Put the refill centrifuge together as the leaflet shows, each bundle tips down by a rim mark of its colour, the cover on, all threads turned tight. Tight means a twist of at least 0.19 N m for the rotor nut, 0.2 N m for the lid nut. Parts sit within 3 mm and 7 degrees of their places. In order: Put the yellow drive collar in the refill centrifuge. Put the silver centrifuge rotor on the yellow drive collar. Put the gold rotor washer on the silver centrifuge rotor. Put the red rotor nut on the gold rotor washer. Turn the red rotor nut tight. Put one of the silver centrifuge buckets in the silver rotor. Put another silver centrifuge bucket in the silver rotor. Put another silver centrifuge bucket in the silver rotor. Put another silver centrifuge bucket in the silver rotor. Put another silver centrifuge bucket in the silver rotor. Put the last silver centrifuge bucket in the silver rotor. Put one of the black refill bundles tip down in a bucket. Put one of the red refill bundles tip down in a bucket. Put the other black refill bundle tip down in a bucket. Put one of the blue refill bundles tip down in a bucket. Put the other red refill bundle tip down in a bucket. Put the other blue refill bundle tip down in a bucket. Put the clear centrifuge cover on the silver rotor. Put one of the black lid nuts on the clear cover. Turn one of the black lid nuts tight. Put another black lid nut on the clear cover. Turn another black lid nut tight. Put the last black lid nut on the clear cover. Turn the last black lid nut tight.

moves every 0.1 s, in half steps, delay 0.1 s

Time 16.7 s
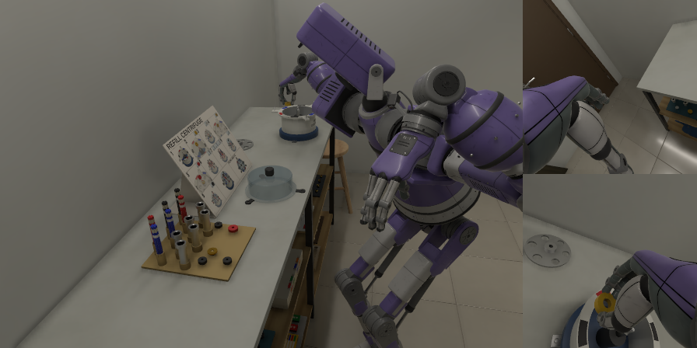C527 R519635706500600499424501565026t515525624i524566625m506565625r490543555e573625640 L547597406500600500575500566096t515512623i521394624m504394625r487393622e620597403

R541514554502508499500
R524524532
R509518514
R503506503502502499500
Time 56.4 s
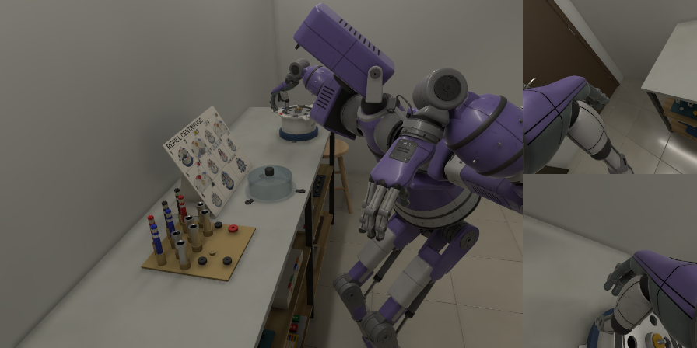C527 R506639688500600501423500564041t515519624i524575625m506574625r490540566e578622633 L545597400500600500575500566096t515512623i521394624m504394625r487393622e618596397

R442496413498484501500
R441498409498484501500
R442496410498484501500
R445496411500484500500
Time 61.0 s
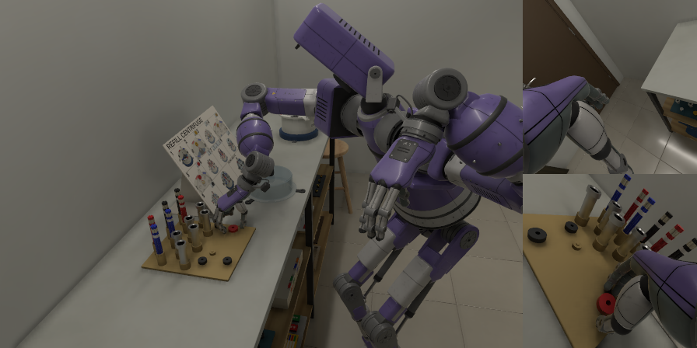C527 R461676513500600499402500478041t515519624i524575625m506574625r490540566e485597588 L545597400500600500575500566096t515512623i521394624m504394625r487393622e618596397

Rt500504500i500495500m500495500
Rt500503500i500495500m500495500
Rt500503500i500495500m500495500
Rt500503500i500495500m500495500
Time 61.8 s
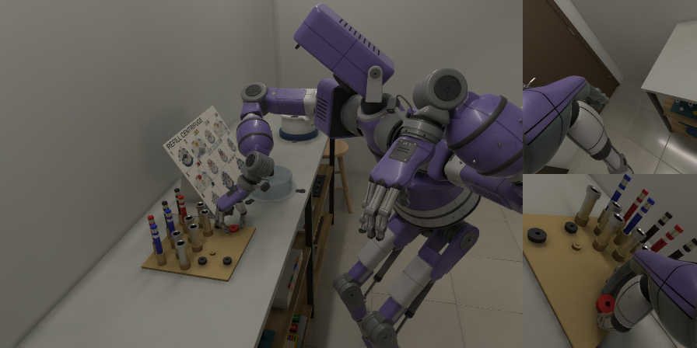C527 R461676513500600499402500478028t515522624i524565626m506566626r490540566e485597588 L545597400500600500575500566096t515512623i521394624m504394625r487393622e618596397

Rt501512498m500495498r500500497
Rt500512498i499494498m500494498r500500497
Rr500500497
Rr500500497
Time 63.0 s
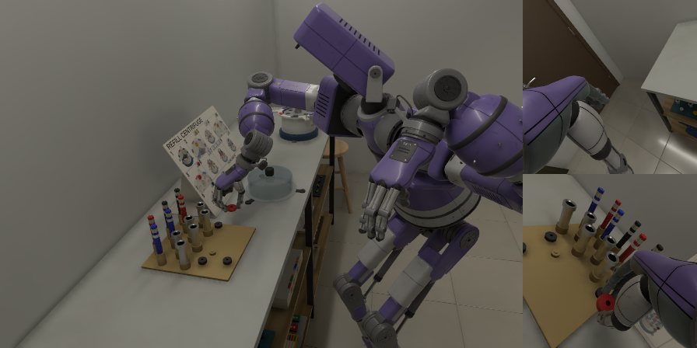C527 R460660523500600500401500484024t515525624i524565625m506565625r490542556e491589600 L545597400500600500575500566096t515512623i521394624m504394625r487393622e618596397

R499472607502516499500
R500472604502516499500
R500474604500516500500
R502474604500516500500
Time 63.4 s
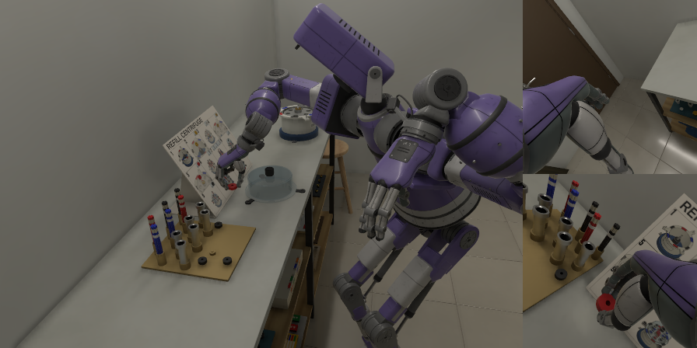C527 R460654547500600499400500495024t515526624i524565625m506565625r490544555e507592620 L545597400500600500575500566096t515512623i521394624m504394625r487393622e618596397

R504472606502516499500
R505472604502516499500
R508474605503516500500
R509474606503516500500
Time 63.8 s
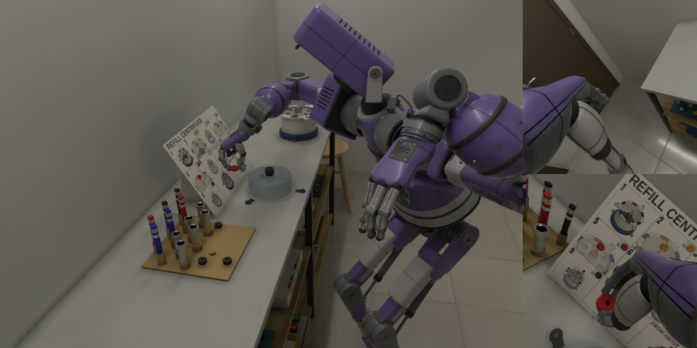C527 R461648570500600499400500507024t515526624i524565625m506565625r490544555e527600633 L545597400500600500575500566096t515512623i521394624m504394625r487393622e618596397

R511474605500518500500e579542521
R514480602500518500500e569532511
R518482607502518499500
R521484607502516499500
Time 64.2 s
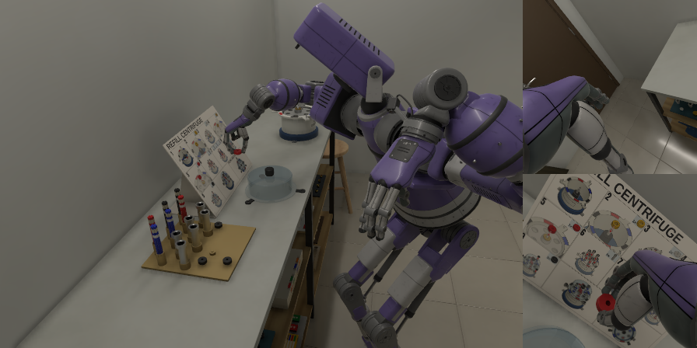C527 R464642593499600499402500520024t515526624i524565625m506565625r490544555e544609637 L545597400500600500575500566096t515512623i521394624m504394625r487393622e618596397

R524486605502516499500
R525490601503518500500
R528492601501518502500e550518495
R531492601500518500500
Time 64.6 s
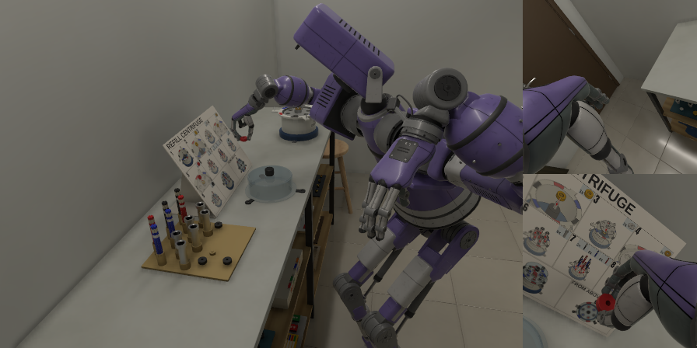C527 R469639616500600500405500532024t515526624i524565625m506565625r490544555e557617637 L545597400500600500575500566096t515512623i521394624m504394625r487393622e618596397

R535494603502518499500
R540494602502518499500
R543494599502516499500
R546492597501516502500
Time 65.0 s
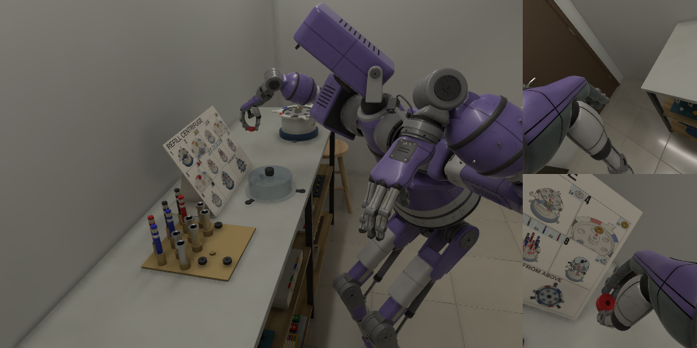C527 R477638638500600500411500545024t515526624i524565625m506565625r490544555e567621636 L545597400500600500575500566096t515512623i521394624m504394625r487393622e618596397

R547492596501518502500
R550494596502518499500e527498496
R553494593502518499500
R556494594502518499500
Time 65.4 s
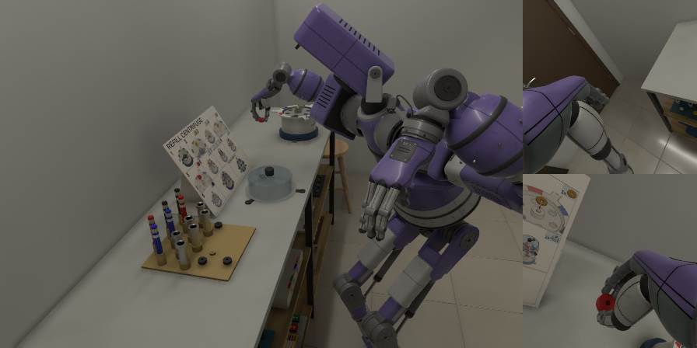C527 R487636660500600500417500556024t515526624i524565625m506565625r490544555e573622634 L545597400500600500575500566096t515512623i521394624m504394625r487393622e618596397

R558494592502516499500
R557494588501516502500
R559494588501518502500
R562494589502516499500
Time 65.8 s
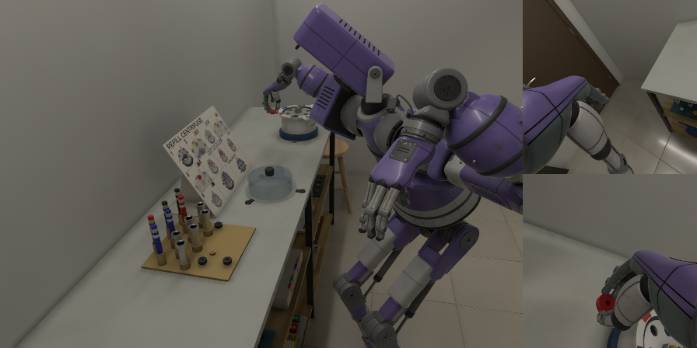C527 R500635680500600500425500566024t515526624i524565625m506565625r490544555e577622634 L545597400500600500575500566096t515512623i521394624m504394625r487393622e618596397

R565492589502516499500
R562494586502518499500
R565494586502518499500
R563494583503516500500
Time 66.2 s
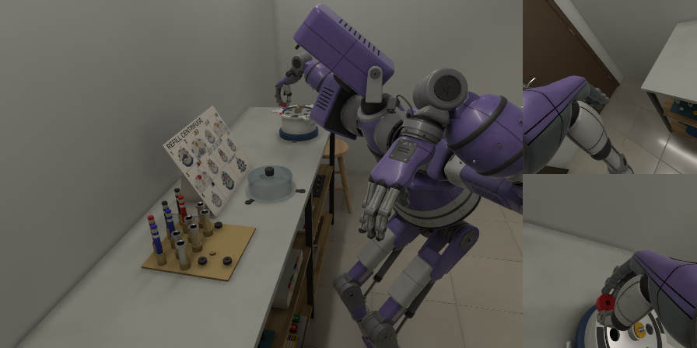C527 R514634699500600499434500575024t515526624i524565625m506565625r490544555e577619634 L545597400500600500575500566096t515512623i521394624m504394625r487393622e618596397

R561498581503516500500
R549508566502512499500
R533520543502508499500
R515520521
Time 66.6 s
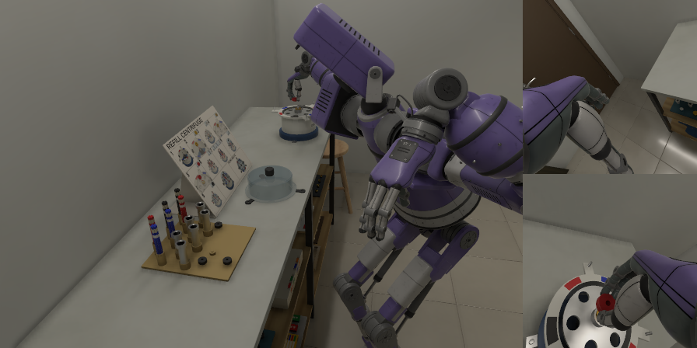C527 R527634716500600499442501582024t515526624i524565625m506565625r490544555e573613636 L545597400500600500575500566096t515512623i521394624m504394625r487393622e618596397

R504510507
R500502503
R500500500502502499500
Rt500517495m500492497
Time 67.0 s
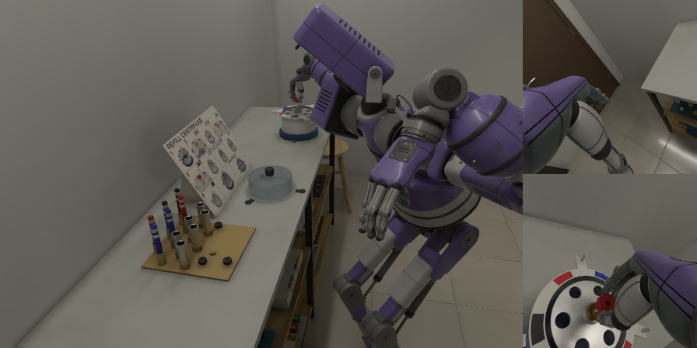C527 R529637719500600500444500583024t515526624i524565625m506565625r490544555e573613637 L545597400500600500575500566096t515512623i521394624m504394625r487393622e618596397

hold
R498502501
R500506503
R500510503
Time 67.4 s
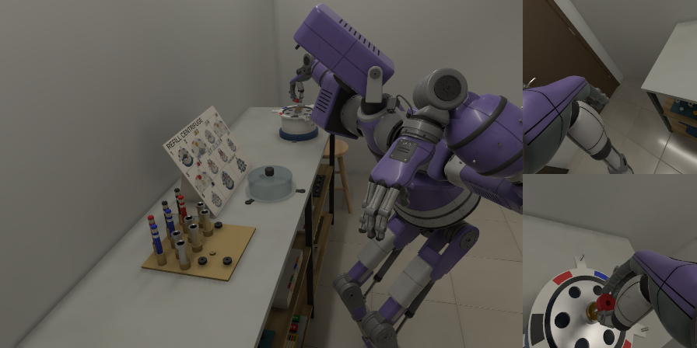C527 R529637719501600500444500583024t514526624i524565625m506565626r490544555e573613636 L545597400500600500575500566096t515512623i521394624m504394625r487393622e618596397

R500512500
R500512500
R500512500
R500510500
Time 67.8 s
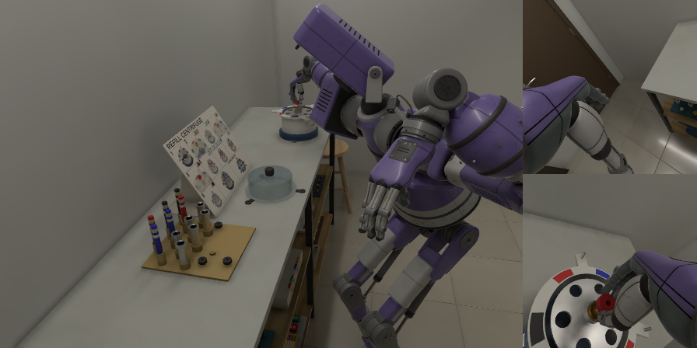C527 R529639719501600500444500583024t514526624i524565625m506565626r490544555e573614636 L545597400500600500575500566096t515512623i521394624m504394625r487393622e618596397

R500510500
R500512500
R500512500
R500510500
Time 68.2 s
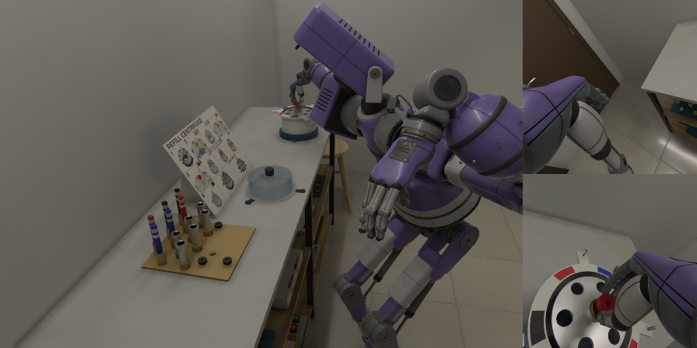C527 R529642719501600500444500583024t514526624i524565625m506565626r490544555e573615636 L545597400500600500575500566096t515512623i521394624m504394625r487393622e618596397

R499510498
hold
R500500500
hold
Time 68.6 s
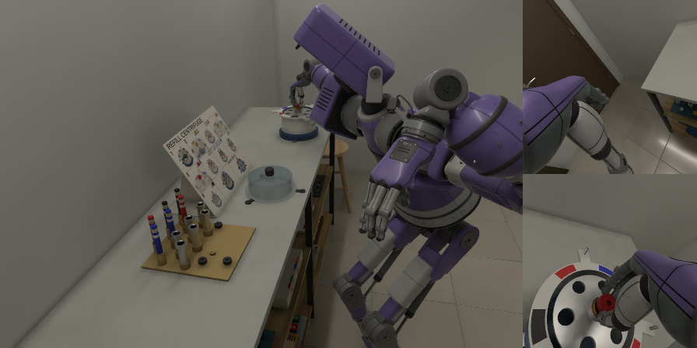C527 R529643719500600501444499583024t514526624i524564625m506565625r490544555e573616636 L545597400500600500575500566096t515512623i521394624m504394625r487393622e618596397

Rt502516496
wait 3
Rt502512497i499495499m500494498
Rt500503499i500498499m500498499
Rt500499500i500501500m500501500
Rt500499500i500501500m500501500
Rt500498500i500502500m500502500
Rt500498500i500502500m500502500
Rt500496500i500504500m500504500
Rt500498500i500504500m500504500
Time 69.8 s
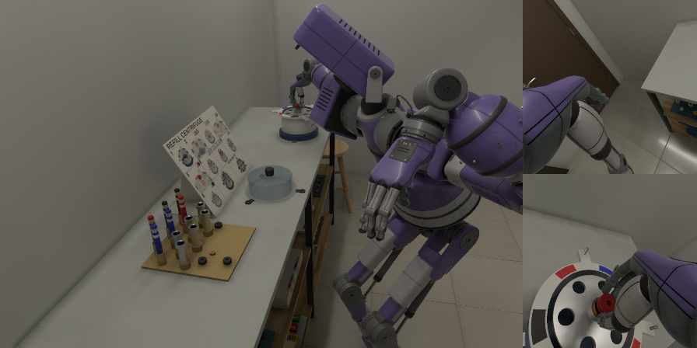C527 R529643719501600500444500583030t514523624i524567625m506568626r490544555e573616636 L545597400500600500575500566096t515512623i521394624m504394625r487393622e618596397

Rt501500500i500504500r500498505
Rr500499505
R503500503i499501500r500499505
R519502513498500501500r500499505
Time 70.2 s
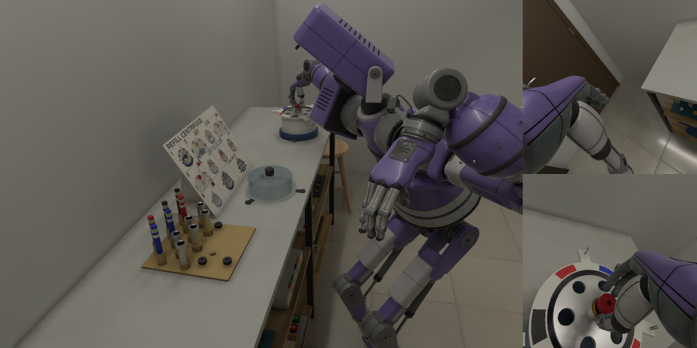C527 R529643719501600500444500583035t514521624i524571625m506572626r490542558e573616636 L545597400500600500575500566096t515512623i521394624m504394625r487393622e618596397

R530504524r500499505
R512502534r500499504
R481500531r500499502
R444500494
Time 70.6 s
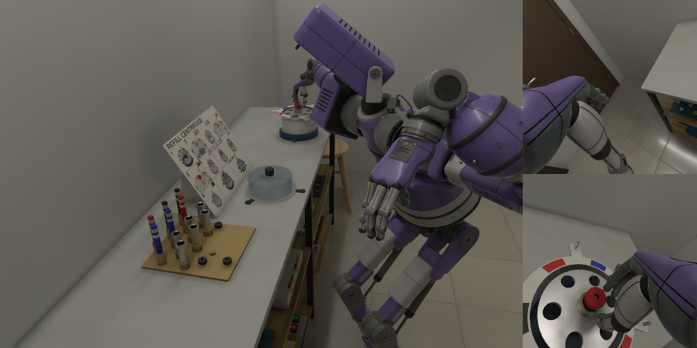C527 R533644724500600499444500583035t515522624i523572625m506572626r490541565e570612637 L545597400500600500575500566096t515512623i521394624m504394625r487393622e618596397

R433500456
R468498433t510505501
R514500435t514512501
R565504485t504506500
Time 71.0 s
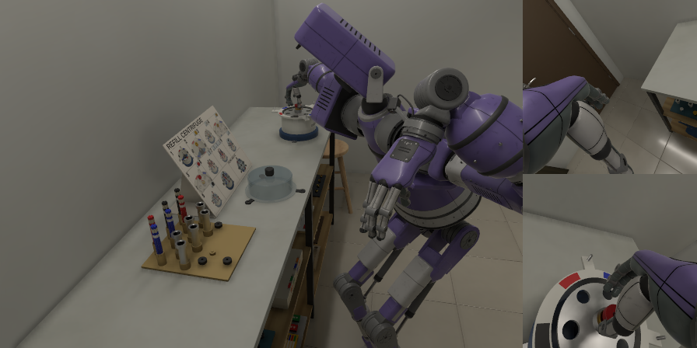C527 R524643718500600500444500583039t512518624i523572625m506572626r490540566e572617636 L545597400500600500575500566096t515512623i521394624m504394625r487393622e618596397

R574502537t500501500
R539504561m498491498
R490502560i498492499m499495498
R445500524m500499500
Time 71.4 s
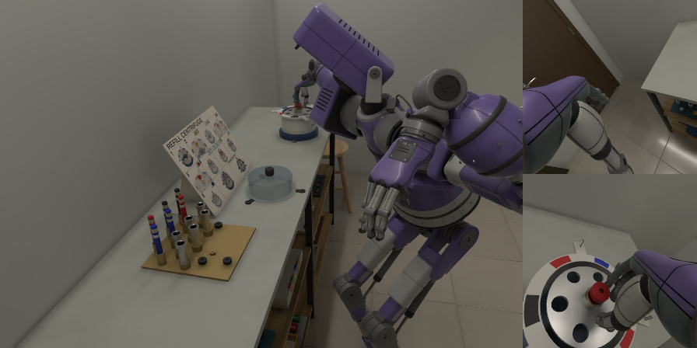C527 R535644722500600499444500583036t516523625i524574626m506573626r490540566e574615636 L545597400500600500575500566096t515512623i521394624m504394625r487393622e618596397

R423500472502500499500i500499500
R452498441i500501500
R493498425t514509501
R548502464t509509499
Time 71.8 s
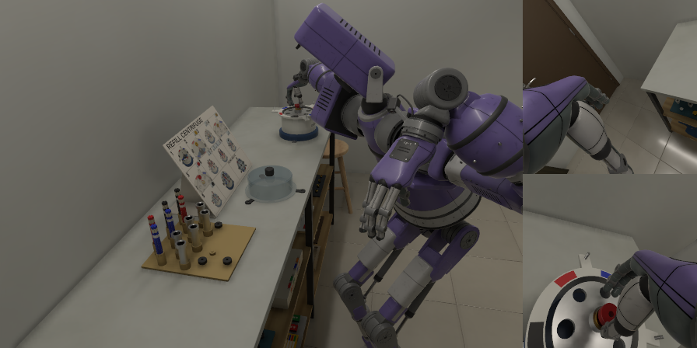C527 R525644719500600500444500583041t509515625i523571625m506572626r490540566e570616636 L545597400500600500575500566096t515512623i521394624m504394625r487393622e618596397

R579502521t502502499
R557504554t499499500
R511504564m498490497
R461500544i499493500m499498499
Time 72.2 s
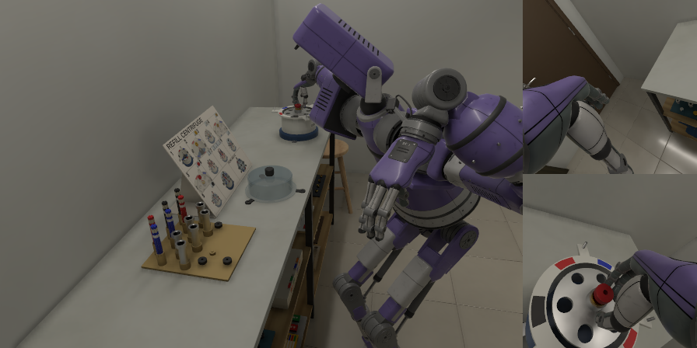C527 R535644720500600500444500583037t516523624i524577626m507573626r490540566e575617635 L545597400500600500575500566096t515512623i521394624m504394625r487393622e618596397

R428500494i500498500
R436500454m500501500
R479498430t511507500i500501500
R527500444t512513500
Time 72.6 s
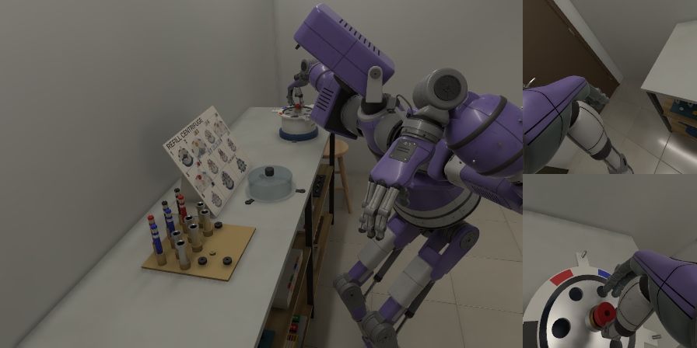C527 R525644721500600500444501583044t506512624i523571625m506571625r490540566e569615637 L545597400500600500575500566096t515512623i521394624m504394625r487393622e618596397

R570504497t503504499
R571502543t500501500m500498500
R531504563t498499500m499490499
R483502558i499492499
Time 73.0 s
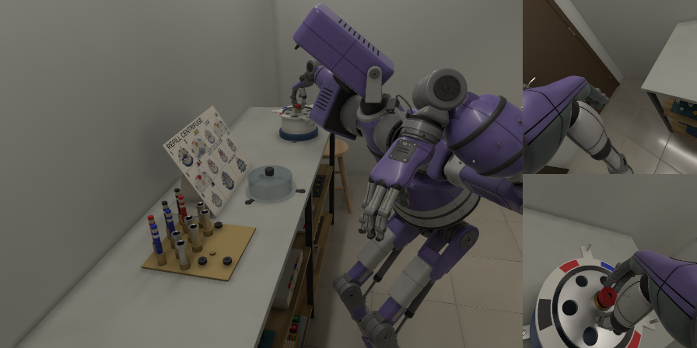C527 R533644719499600500443499582039t517523624i525579626m506575626r490540566e576618635 L545597400500600500575500566096t515512623i521394624m504394625r487393622e618596397

R439500514i500497500m500499500
R422500468i500499500
R440498464i500501500m500501500
R462498482t515511501
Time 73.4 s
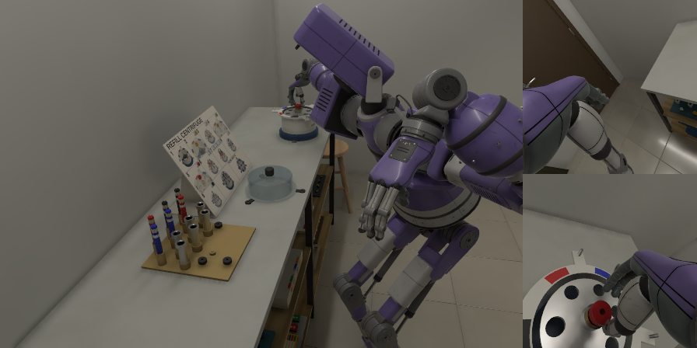C527 R527644723501600499444501583043t501513623i524571625m506571625r490540566e568613637 L545597400500600500575500566096t515512623i521394624m504394625r487393622e618596397

Rt511515500
Rt503505500
Rt499500500
Rt497498500
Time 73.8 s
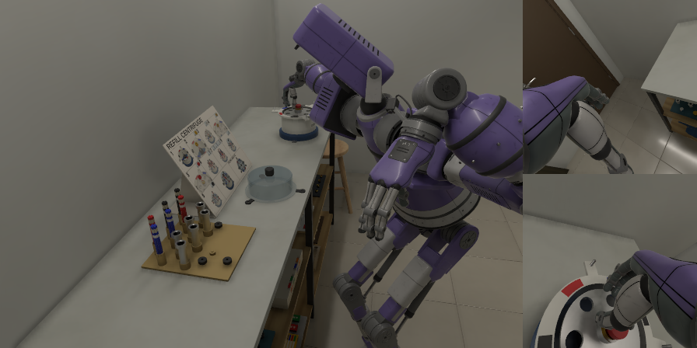C527 R521644720500600500444500583033t518524624i524572625m506572625r490540566e567615637 L545597400500600500575500566096t515512623i521394624m504394625r487393622e618596397

R500500500t498498500
R502500499
hold
hold
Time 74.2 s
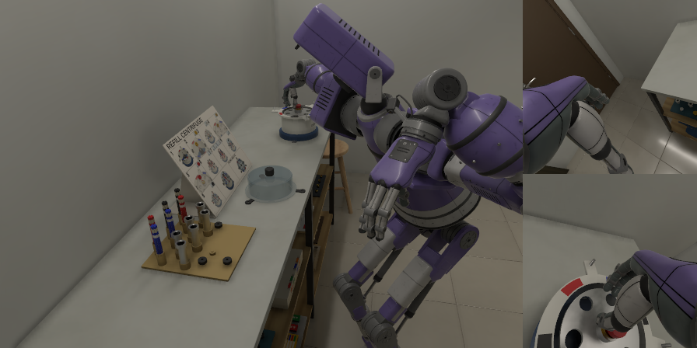C527 R522644720500600500444500583035t515522624i524572625m506572625r490540566e568615637 L545597400500600500575500566096t515512623i521394624m504394625r487393622e618596397

hold
R522500469
R547500446
R570500481
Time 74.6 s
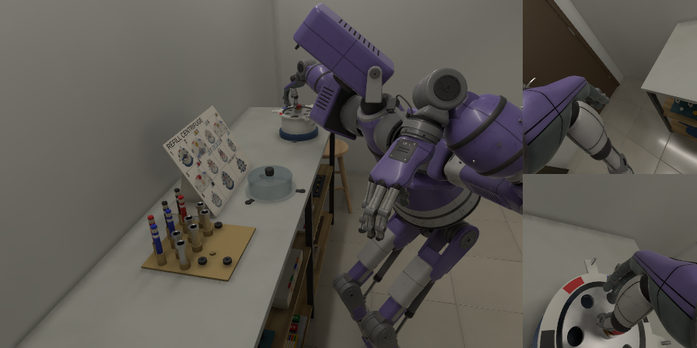C527 R523644717500600500444500583035t515522624i524572625m506572625r490540566e571617636 L545597400500600500575500566096t515512623i521394624m504394625r487393622e618596397

R575500534
R543504563m498489498
R496504565i497492499m499491498
R446500526m500498500
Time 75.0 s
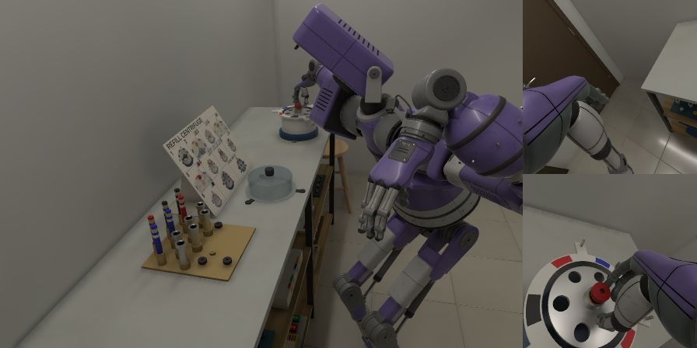C527 R535644721499600500444500583037t515522624i524575626m506573626r490540566e574616636 L545597400500600500575500566096t515512623i521394624m504394625r487393622e618596397

R422500474i500499500m500501500
R452498441e543542486
R497498427t514509501
R550502467t507508500
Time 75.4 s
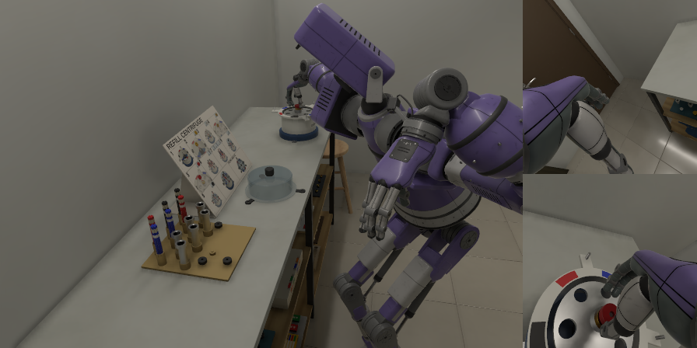C527 R524644719500600500444500583041t510516625i524572625m506572625r490540566e571616636 L545597400500600500575500566096t515512623i521394624m504394625r487393622e618597397

R579502521t501502500
R558504558t499500500
R512504568m499489498
R460500540i498493499m500497499
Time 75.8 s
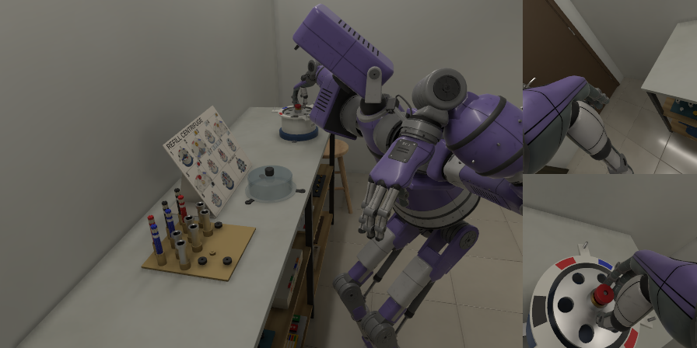C527 R534644720499600500444500583038t516523625i525577626m506574626r490540566e576616635 L545597400500600500575500566096t515512623i521394624m504394625r487393622e618597397

R426500488i500499500
R440498451m500501500
R481498430t512507500
R535502451t510511499
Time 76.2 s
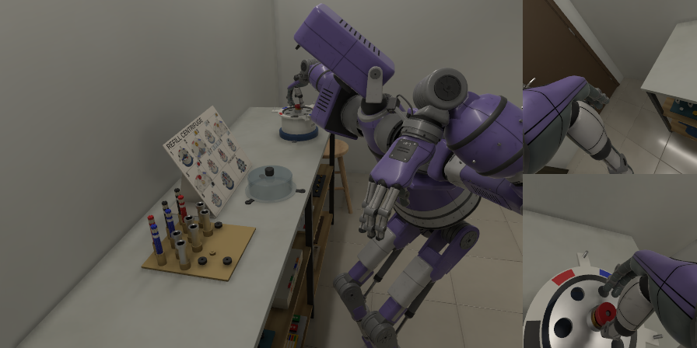C527 R525644720500600500444500583043t508513625i524571625m506571625r490540566e570615637 L545597400500600500575500566096t515512623i521394624m504394625r487393622e618597397

R576502505t502503500
R568502548t499500500
R525504565m498488498
R475502554i497492499m500496499
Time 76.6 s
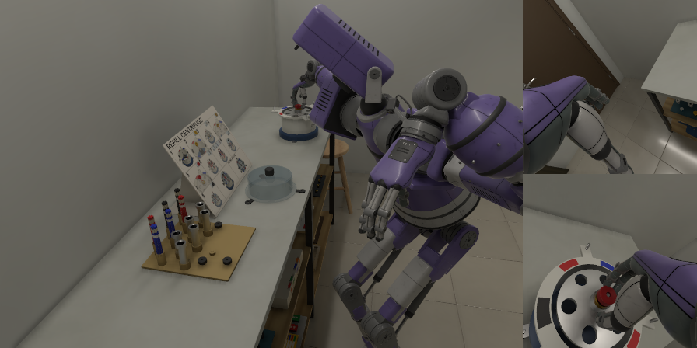C527 R534644719499600500443500582039t516523624i526579626m506575626r490540566e577617635 L545597400500600500575500566096t515512623i521394624m504394625r487393622e618597397

R433500506i499498500m500499500
R430500459m500501500
R468498433t509503501
R516498438t514511501
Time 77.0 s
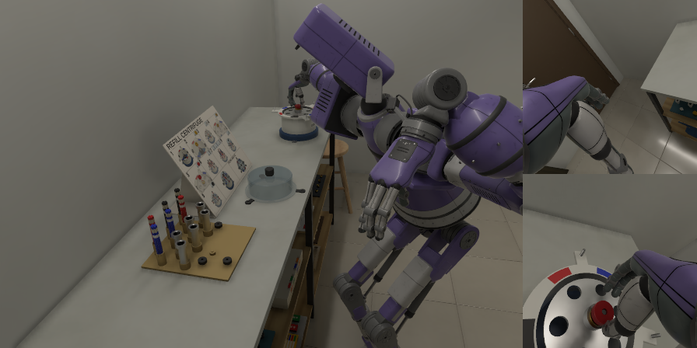C527 R526645721500600499444501583044t504512624i523572626m506571625r490540566e569614637 L545597400500600500575500566096t515512623i521394624m504394625r487393622e618597397

R565502488t504505500
R574502537t500501500
R541504562m499490499
R494504565i498492499m500492499
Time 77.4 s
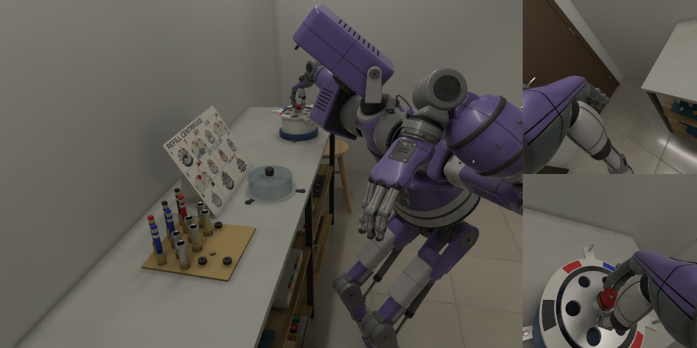C527 R532644718499600501443499582040t517523625i525579626m507577626r490540566e577618634 L545597400500600500575500566096t515512623i521394624m504394625r487393622e618597397

R444500523m500498500
R423500470t499500500i500499500m500501500
R455498439
R501498429t514510500i500501500
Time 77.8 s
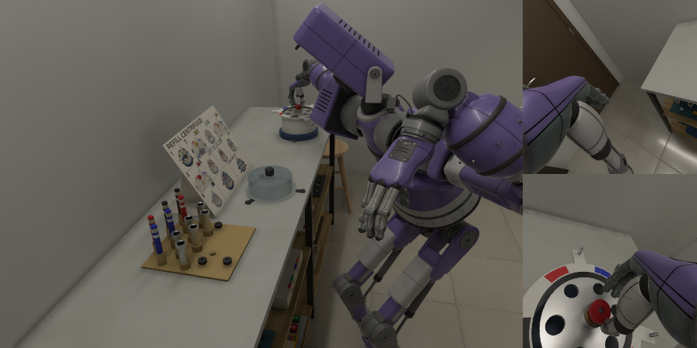C527 R527645722501600499444501583043t503513624i523571625m506571625r490540566e569613637 L545597400500600500575500566096t515512623i521394624m504394625r487393622e617597397

R556504470e565522478
R578502526t501502500
R555504561t499500500
R507504569t499499500i498493499m498489498
